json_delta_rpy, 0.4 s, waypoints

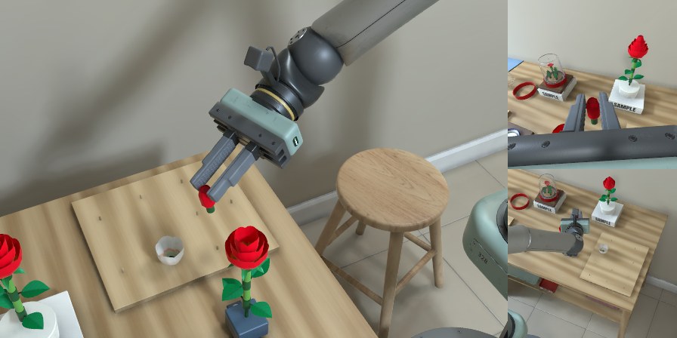R 562 -130 278, 85 36 -40, 40 -92 2, 18. Base. Camera 759 399 849, -32 -65 -69, -90 43 1

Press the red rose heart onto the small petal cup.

{"arm": {"position": {"x": -37.0, "y": 42.6, "z": -5.9}, "rotation": {"roll": 4.2, "pitch": -9.2, "yaw": -7.8}, "grip": 0.10}, "base": {"forward": 0.0, "left": -0.1, "turn_left": 0.0}}
